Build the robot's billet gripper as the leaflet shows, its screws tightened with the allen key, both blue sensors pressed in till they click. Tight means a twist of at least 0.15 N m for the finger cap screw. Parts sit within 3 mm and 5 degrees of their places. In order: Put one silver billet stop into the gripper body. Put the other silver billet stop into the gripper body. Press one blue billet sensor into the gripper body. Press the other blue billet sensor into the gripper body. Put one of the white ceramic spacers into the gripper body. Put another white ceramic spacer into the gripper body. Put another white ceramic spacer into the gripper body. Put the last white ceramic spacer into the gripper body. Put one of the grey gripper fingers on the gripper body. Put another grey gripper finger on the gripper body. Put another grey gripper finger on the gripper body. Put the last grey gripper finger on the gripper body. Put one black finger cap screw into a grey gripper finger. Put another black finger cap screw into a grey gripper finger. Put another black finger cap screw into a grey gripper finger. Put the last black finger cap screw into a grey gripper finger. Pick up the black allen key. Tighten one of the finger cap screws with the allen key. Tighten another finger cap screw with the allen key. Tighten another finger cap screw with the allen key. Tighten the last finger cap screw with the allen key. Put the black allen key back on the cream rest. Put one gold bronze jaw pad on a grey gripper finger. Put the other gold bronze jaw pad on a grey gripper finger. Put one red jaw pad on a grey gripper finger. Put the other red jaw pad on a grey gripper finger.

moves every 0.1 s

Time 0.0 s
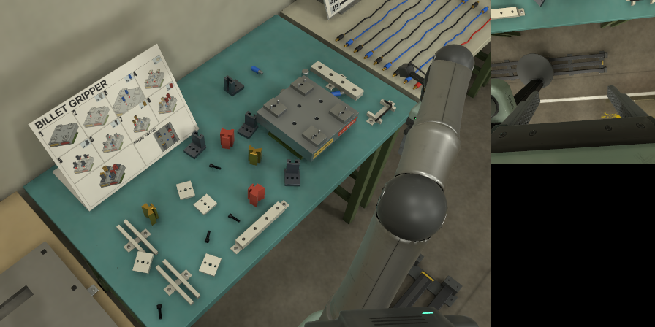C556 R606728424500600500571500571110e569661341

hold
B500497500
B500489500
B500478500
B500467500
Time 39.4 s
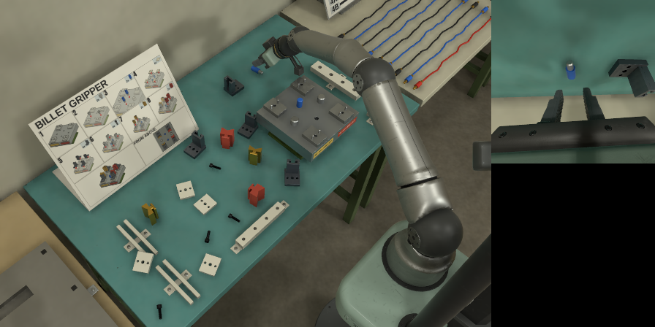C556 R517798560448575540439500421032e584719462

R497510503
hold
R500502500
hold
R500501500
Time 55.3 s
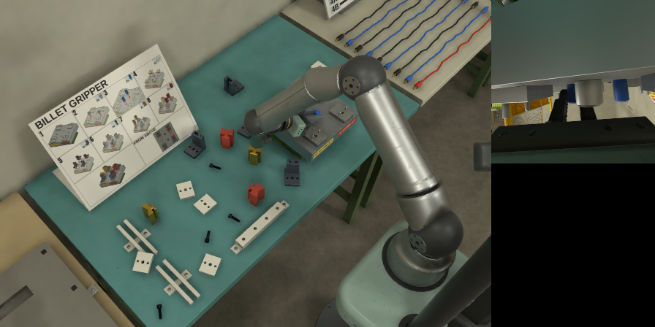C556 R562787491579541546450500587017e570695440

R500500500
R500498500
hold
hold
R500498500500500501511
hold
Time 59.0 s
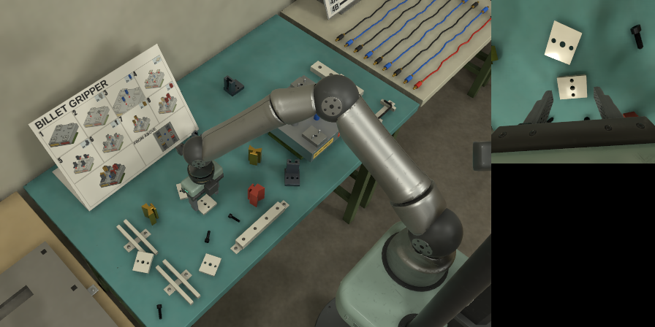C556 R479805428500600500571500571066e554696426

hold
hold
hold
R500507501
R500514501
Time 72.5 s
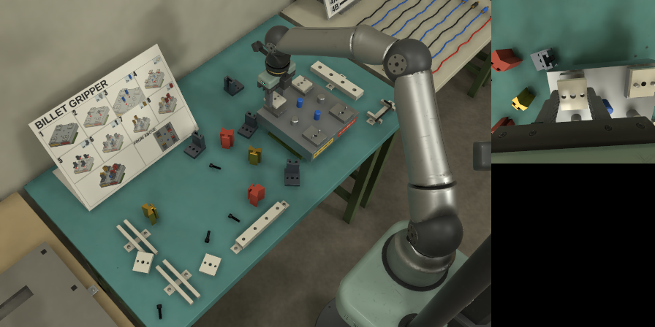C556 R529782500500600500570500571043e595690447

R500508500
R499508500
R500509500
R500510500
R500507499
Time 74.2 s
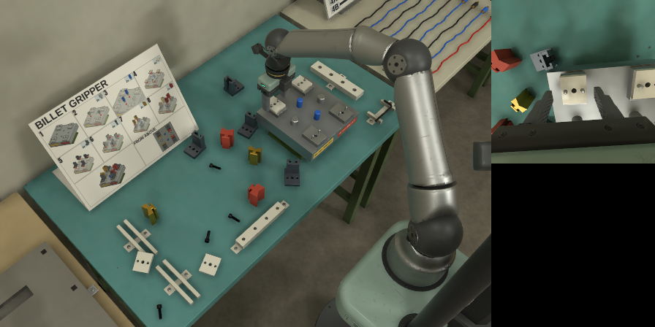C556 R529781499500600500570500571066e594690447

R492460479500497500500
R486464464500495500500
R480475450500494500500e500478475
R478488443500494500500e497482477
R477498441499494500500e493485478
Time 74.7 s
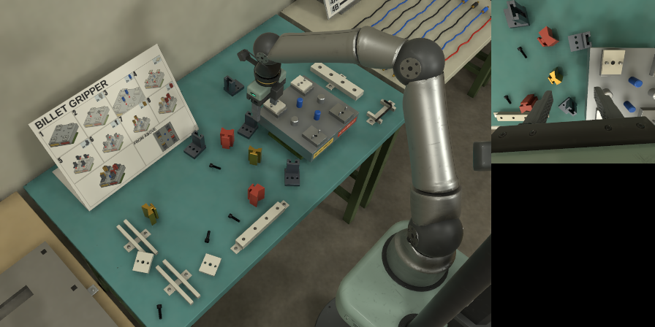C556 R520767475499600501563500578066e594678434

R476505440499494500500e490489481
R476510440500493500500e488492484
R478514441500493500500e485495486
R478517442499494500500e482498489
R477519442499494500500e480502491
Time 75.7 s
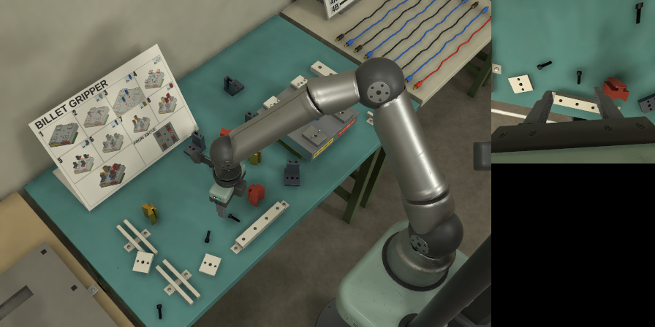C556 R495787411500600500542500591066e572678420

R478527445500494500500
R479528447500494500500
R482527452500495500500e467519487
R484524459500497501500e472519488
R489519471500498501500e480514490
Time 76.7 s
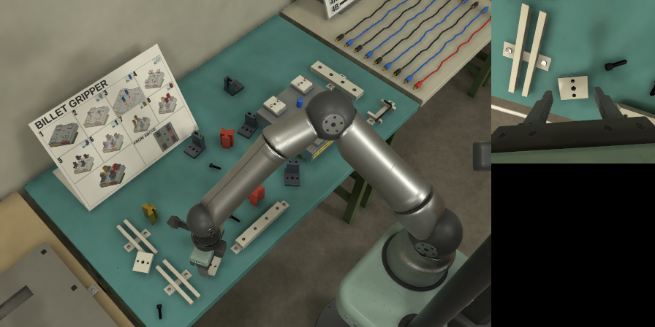C556 R484805381500600500533500594066e549690410

hold
hold
R500507500
R500514501499500500500
R500517501
R500515500
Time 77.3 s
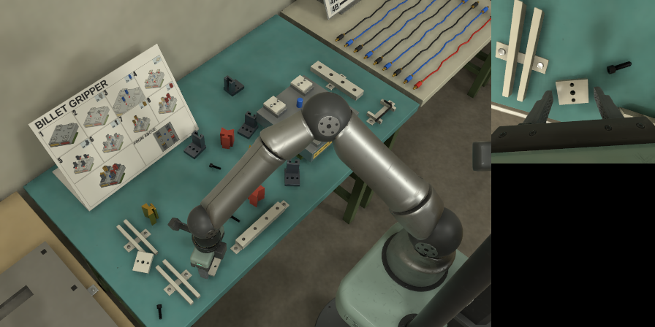C556 R484810382500600499533501594066e547693411

R500508499
hold
R500500500
hold
R500500500500500500460
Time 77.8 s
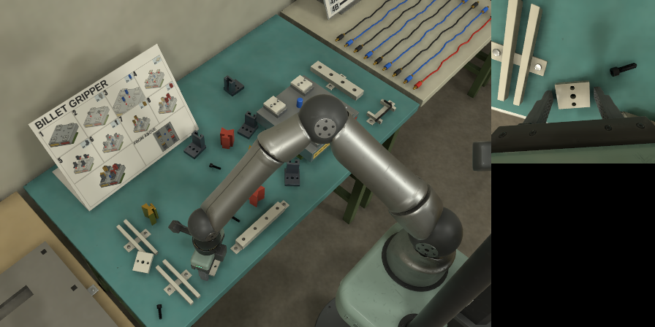C556 R484812381500600499533501594066e546694410

R500500500500500500460
R500500500500500500460
R500500500500500500490
R500500500500500500490
R500500500500500500490
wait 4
R501491501501500500500
R504481504
R512473514500504500500
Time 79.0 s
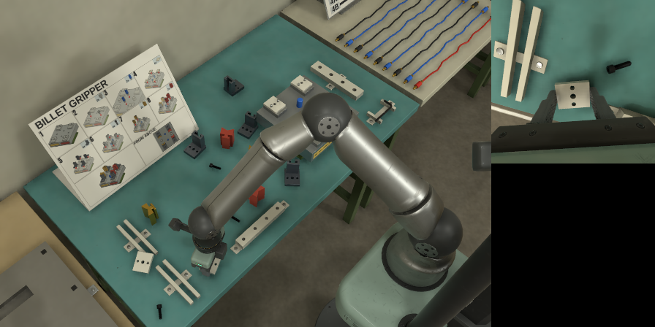C556 R485808382500600500533500594052e549691410

R521470526500509500500
R531470536500516500500
R537474541500523499500
R539478545500526499500e542474505
R540481546500527500500
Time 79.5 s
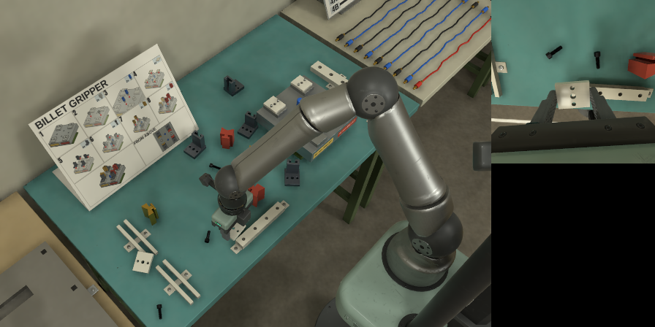C556 R501793402500600500563500578052e570675413

R541483546500527500500
R540485546500527499500
R540486547500527499500
R541487548500526500500
R541488547500526500500
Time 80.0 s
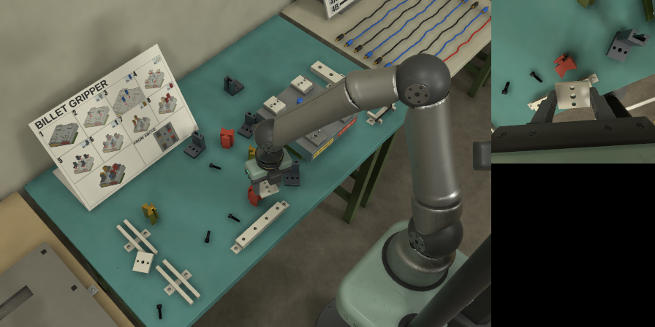C556 R524784428500600500593500536052e590666410

R541489547500527500500e524494498
R541490547500527499500
R542491548500526499500
R541492548500526500500
R541493548500527500500
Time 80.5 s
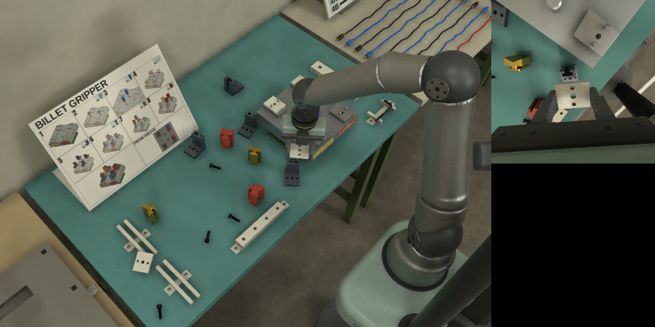C556 R547779455500600500599500485052e601663409

R541494548500527500500
R541495548500526500500
R542497547500526499500
R541499547501525499500e510508519
R538502543501519500500e511509521
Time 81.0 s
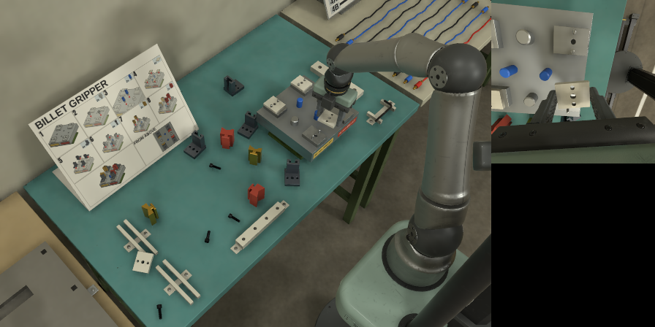C556 R569777481500600499579500439052e606666417

R533505537500513500500e509510521
R521508525500507500500
R512510514
R505506506
R502502502
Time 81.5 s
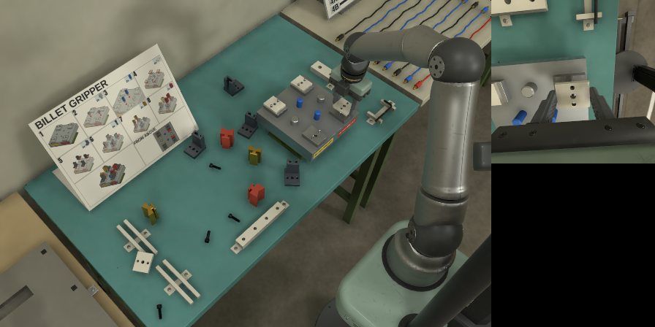C556 R580781493500600499571500430052e609670425

hold
R500500500
hold
hold
R499503500
R498506500501501500500
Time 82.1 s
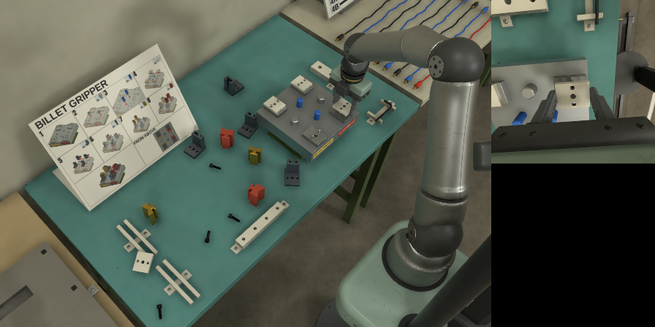C556 R580782494500600500571500430052e609670426

R499507500
R500508500
R500510500
R499511500
R499507499
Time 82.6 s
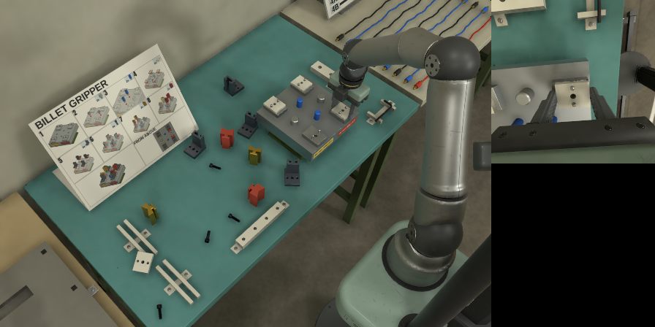C556 R580787494500600500570500429052e608672428

hold
hold
R500500500500500500510
hold
hold
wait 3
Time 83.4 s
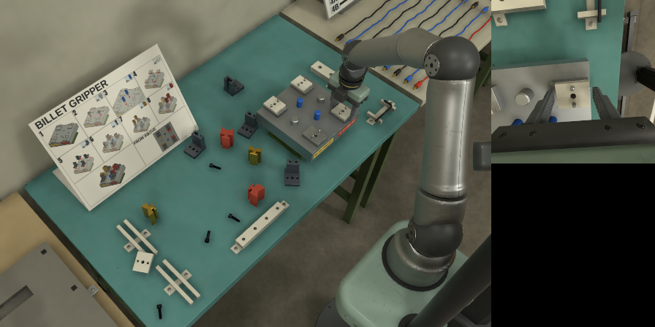C556 R580787494500600500570500429062e608672428

R498491498500500500504
R493482495500499500500
R481480485500496500500
R468483475500492500500
R457487467502486500500
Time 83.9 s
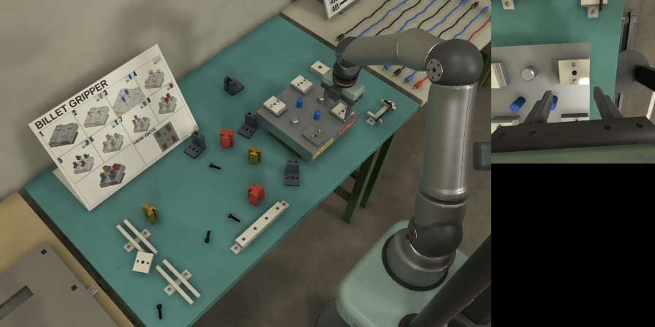C556 R572779487500600501575501434066e606668421

R451491462502481500500
R450496461502478500500
R450499461503476500500e490496489
R450501460503475500500
R449502461503476500500
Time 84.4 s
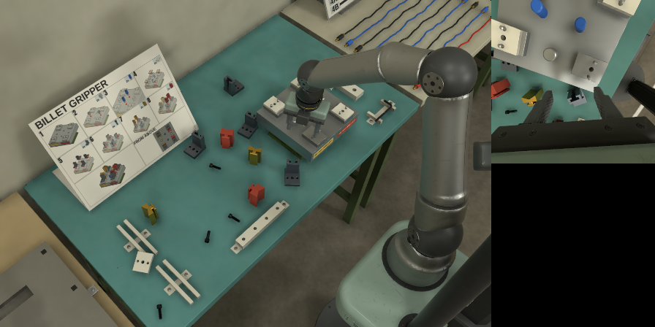C556 R545777466499600506596503471066e599665413

R449504461503476499500
R450505461503476499500
R450505462503476499500
R450506462503476499500
R449507461503476499500e473511505
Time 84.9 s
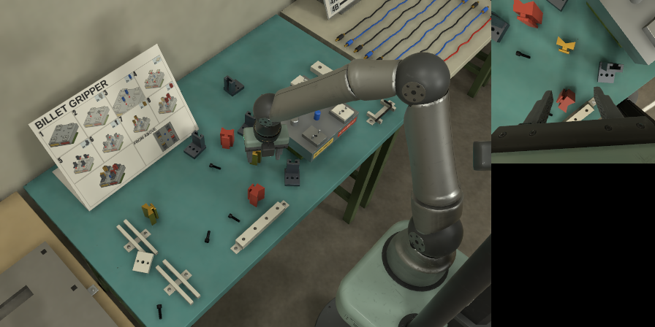C556 R517780444497599511599501517066e587667412

R450507461504476498500e470514505
R450508461504476498500
R450509461503477498500
R450509461504477497500
R450510461504476497500
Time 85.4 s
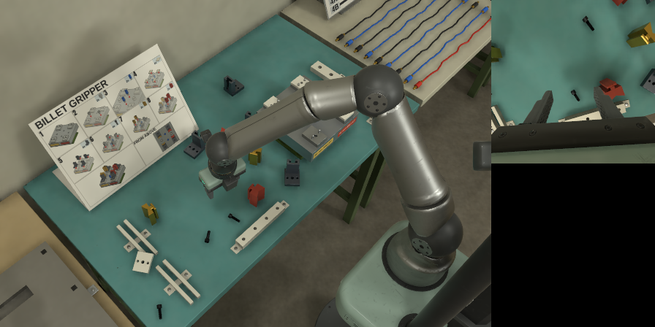C556 R489784422496599516581494559066e567677412

R450511461504476497500
R451511462504476497500e459529493
R451512461504476497500e459532490
R451513462504477496500e459536484
R451515462504478496500e459539479
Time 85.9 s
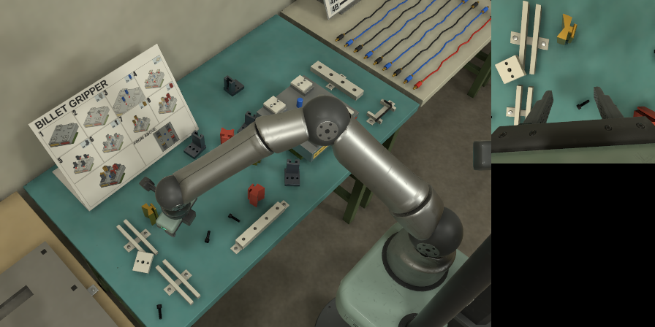C556 R462791400495598521546483587066e544694406

R452516463504479497500e461542476
R456517466503484498500
R463518471502490499500
R475516481501495500500
R487512490501498500500
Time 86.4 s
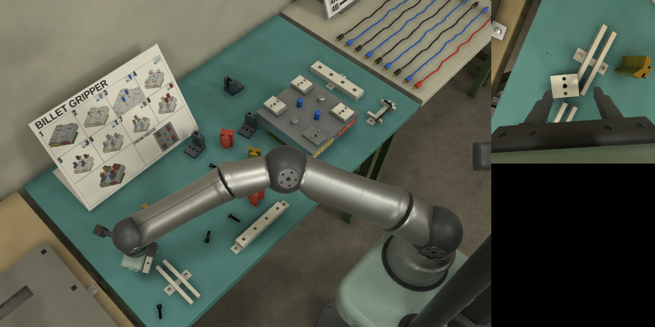C556 R440800383493597524521478595066e527715393

R494507496
R497503499
R499501500
hold
hold
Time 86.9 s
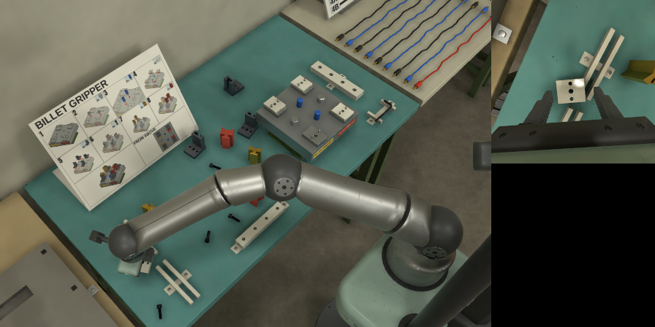C556 R439802382493597525520477595066e526718391

R500507501499500500500
R500514502498500500500
R500516501
R501514500
R501509499
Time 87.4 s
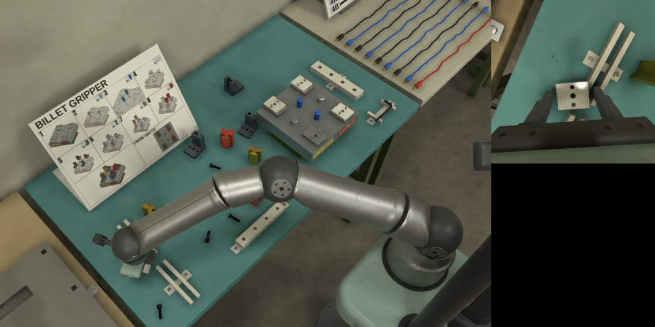C556 R439809383493597523520479596066e525721392

R500503500
hold
hold
R500500500500500500460
R500500500500500500460
R500500500500500500460
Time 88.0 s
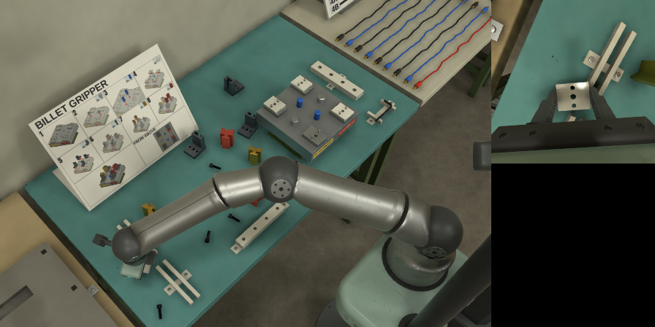C556 R439809383493597523520479596052e525721392

R500500500500500500490
R500500500500500500490
R500500500500500500490
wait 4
R502491501
R506483505500501500500
R519478514500505501500
R531478524499509501500e523462524
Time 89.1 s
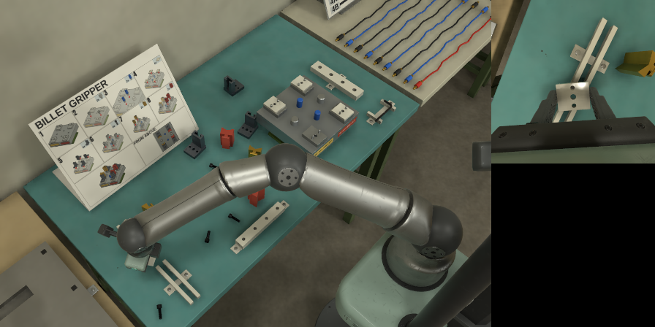C556 R445802387493597524525479594052e528714395

R541478531498517502500e529459527
R547480534498524502500e533458524
R550482536498527502500e535460519
R550483537498529503500e536463515
R550485537499529503500e536466512
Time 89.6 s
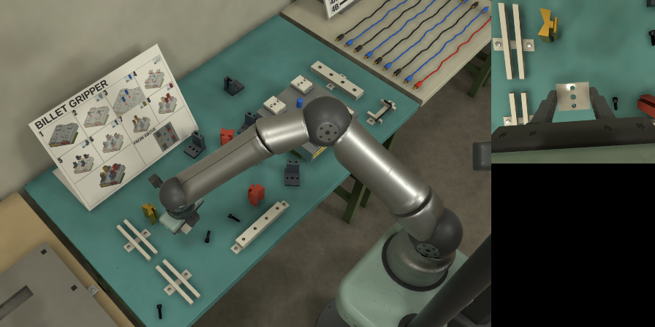C556 R471792406498597522567485573052e547691407

R550485537499529502500
R550486538499529502500
R550487537500529502500
R551488537500528502500
R550489537501528502500
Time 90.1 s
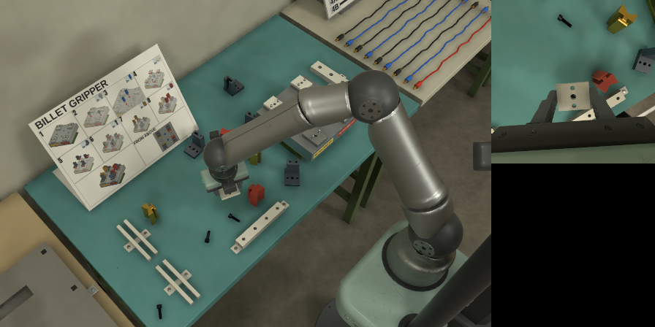C556 R496785425505598521594488532052e567675409

R550489538501529502500e532483499
R550489537501528502500e531485499
R551490537502528502500e529486497
R550491536503528502500
R551492538503528502500
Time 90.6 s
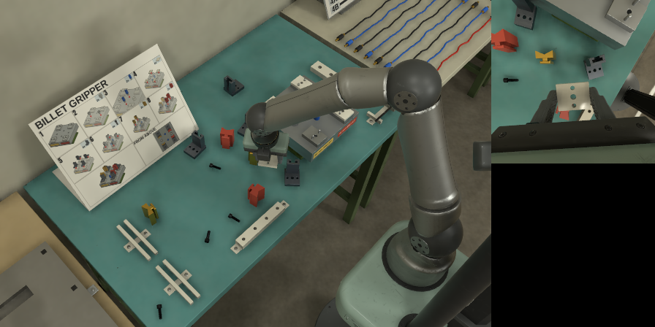C556 R526779448512597520596494473052e583667407

R551493538503528502500
R551495537503528502500
R549496536503526501500
R545499534503520501500
R539503529503513500500
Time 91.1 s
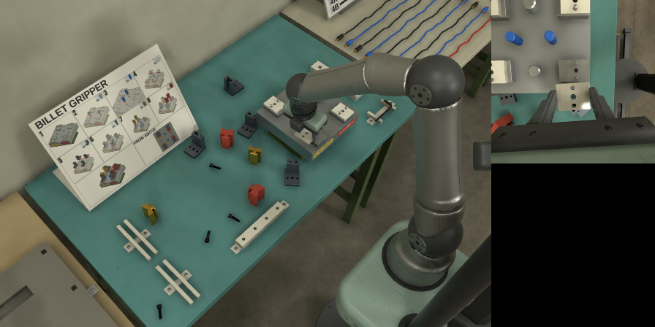C556 R553778468517597518574499433052e593664407

R527506520502507500500
R515508511
R506506505500501500500
R502502501
hold
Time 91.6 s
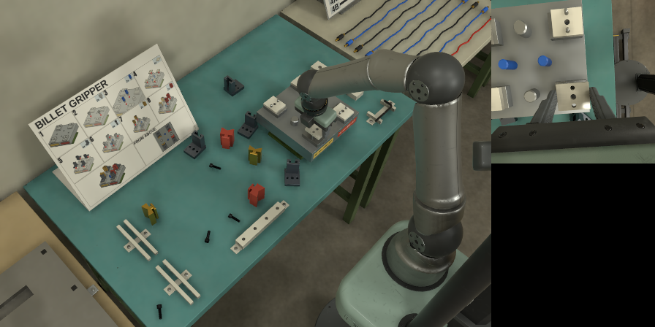C556 R559780472518597518571500429052e594665409

R500500500
hold
hold
R500502500
R500506500500499500500
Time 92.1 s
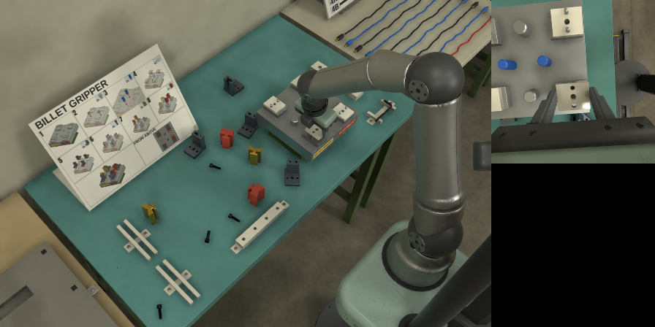C556 R559781472518597518571500430052e593665410

R500508500
R500508500
R500510500
R500511500
hold
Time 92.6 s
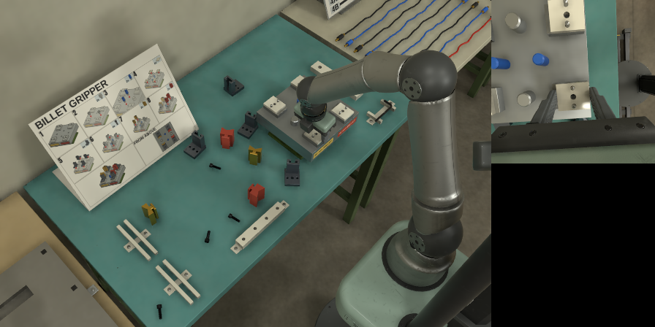C556 R559786472518597518571500430052e591666412

R500501500
R500500500
hold
R500500500500500500510
hold
hold
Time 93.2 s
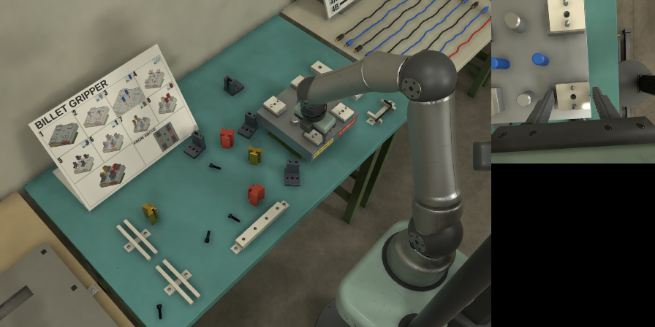C556 R559786472518597518571500430062e591666413

hold
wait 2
R500493500
R499486499500499500500
R492484493497493501500
R485486485494485501500
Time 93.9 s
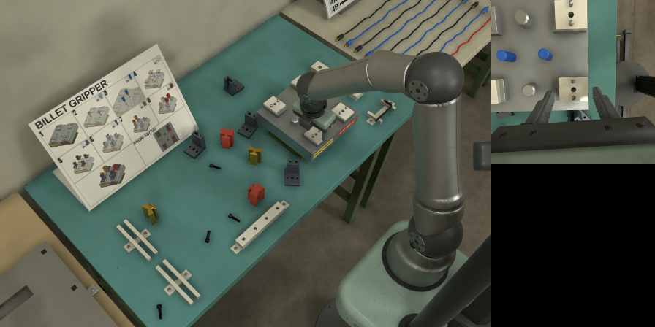C556 R558782471517597517575499433062e593665410

R479495478491479502500e507498498
R474504473490475503500e504501504
R473512473490473504500e500503509
R476517475491473504500
R484521483493476504500
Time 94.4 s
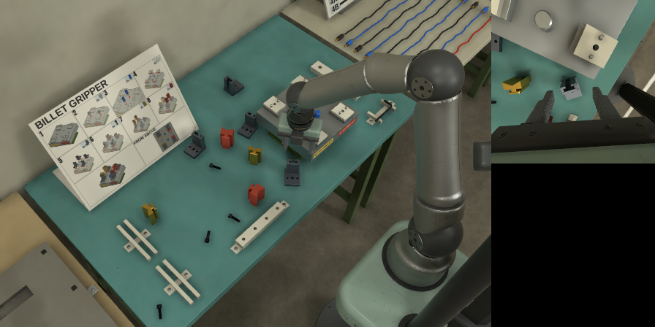C556 R544786456505600505598496480062e594665412

R491524491494480504500
R496521496496487503500
R498515499498493502500
R500508500
hold
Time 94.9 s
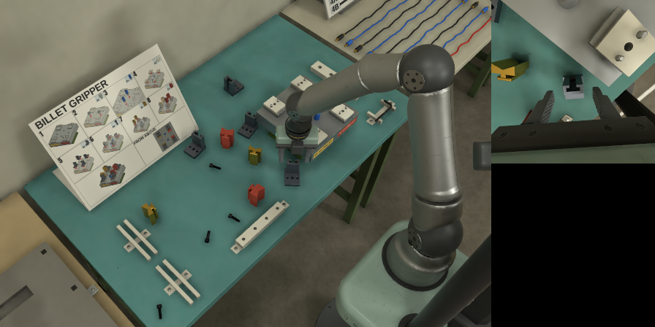C556 R542794455500600500600500498062e593669420

R500501500
hold
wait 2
R500505500500500501488
R501510500
R501514501
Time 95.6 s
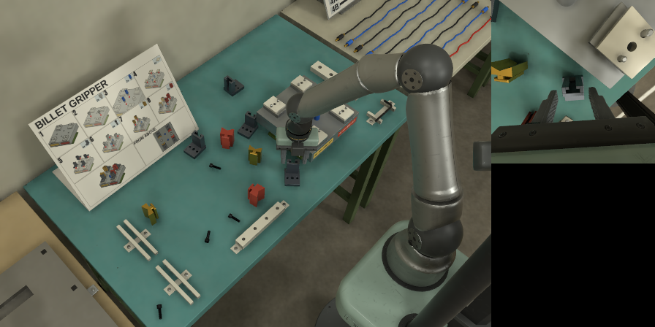C556 R542796455500600500600500497050e592670421

R500515500
R499514500499500500500
R500510500
R500505500
hold
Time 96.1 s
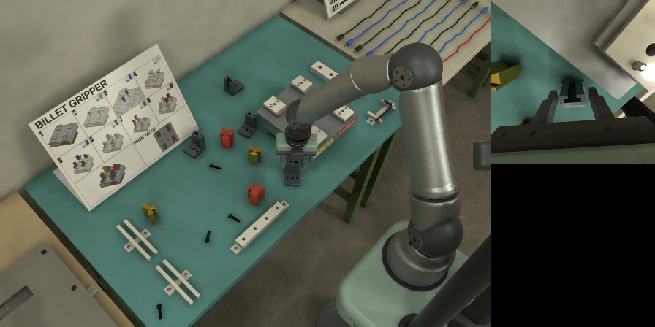C556 R542802455500600499600500497050e590673425

R500500500
hold
R500500500500500500460
R500500500500500500460
R500500500500500500464
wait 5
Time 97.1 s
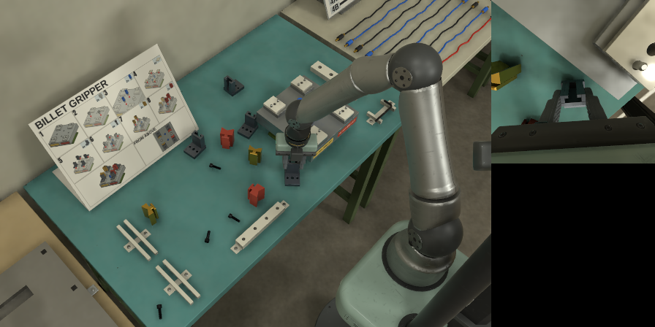C556 R542803455500600499600500497036e590673425

R500491500501499500500
R500481501501497500500
R501467501500491500500
R502455503500483500500
R504446507500476500500
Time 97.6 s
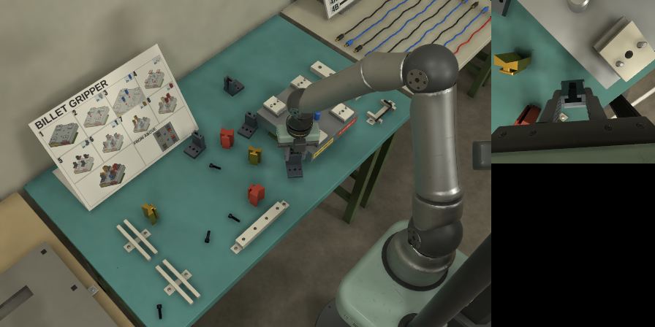C556 R542789456500600500599500512036e596668418

R507443511500472500500
R512448522500470500500e522491486
R518459531500470499500
R521482536500474499500
R520503534500479500500
